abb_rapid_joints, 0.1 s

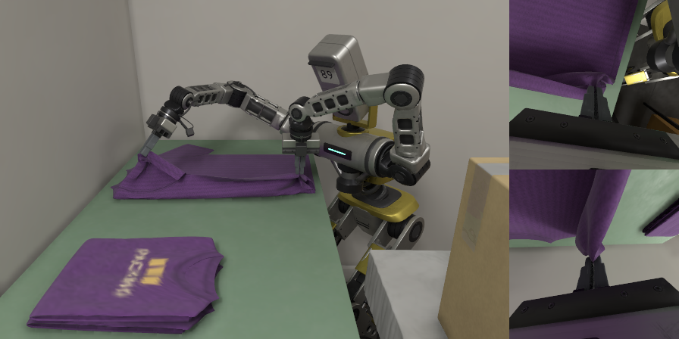R joints 133 48 -123 78 -83 56 38, 626 -337 953, 69 0 -72, 13 98 12, 4. L joints 152 12 -115 113 -22 62 -60, 250 -28 891, -13 -15 -98, -76 64 0, 3. Torso joints 174. Base. Camera 1060 813 1371, -56 -74 -38, -79 61 -2
T_ROB_R: MoveAbsJ [132.8,48.3,-123.4,78.3,-83.2,56.4,38.4], vmax, fine, tool0;
T_ROB_R: g_MoveTo 3.7;
T_ROB_L: MoveAbsJ [152.0,11.8,-114.8,112.8,-21.6,62.4,-59.9], vmax, fine, tool0;
T_ROB_L: g_MoveTo 2.8;
Set_torso [174.4];
Set_base [0.0,0.0,0.0];

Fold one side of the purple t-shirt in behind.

T_ROB_R: MoveAbsJ [135.2,54.5,-123.6,82.6,-84.5,56.9,37.0], vmax, fine, tool0;
T_ROB_R: g_MoveTo 0.4;
T_ROB_L: MoveAbsJ [153.0,9.1,-113.2,112.3,-20.9,61.9,-57.8], vmax, fine, tool0;
T_ROB_L: g_MoveTo 1.1;
